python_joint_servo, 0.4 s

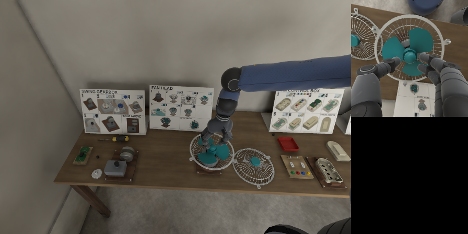R joints 92 59 -109 124 -73 -8 74, 584 -331 205, 1 3 -100, 19 98 3, 45, tips 0 -34 176, 15 33 178, -15 33 178. Torso joints 895. Base. Camera 136 -27 893, 69 -16 -71, -23 -97 0
arm.servo_j([1.607, 1.038, -1.902, 2.167, -1.280, -0.147, 1.293])
arm.gripper.move(0.045)
arm.move_thumb(0.000, -0.034, 0.176)
arm.move_index(0.015, 0.033, 0.178)
arm.move_middle(-0.015, 0.033, 0.178)
torso.move(0.895)
base.move(0.000, 0.000, 0.000)

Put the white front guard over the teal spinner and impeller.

arm.servo_j([1.610, 1.037, -1.900, 2.167, -1.285, -0.142, 1.294])
arm.gripper.move(0.049)
arm.move_thumb(0.000, -0.038, 0.178)
arm.move_index(0.015, 0.036, 0.179)
arm.move_middle(-0.015, 0.036, 0.179)
